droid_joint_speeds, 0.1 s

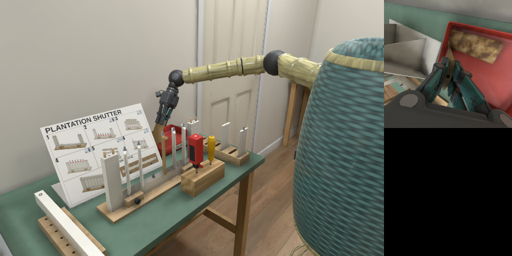R joints 94 49 75 77 122 62 27, 896 -301 139, 9 49 -87, -15 -85 -50, 11. Torso joints 628. Base. Camera 113 673 623, 48 -78 -39, -85 -53 0

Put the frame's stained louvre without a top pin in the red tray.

[-0.09, 0.07, -0.01, -0.04, 0.01, -0.04, -0.13, 0.77, 0.000, 0.000, 0.000, 0.00]
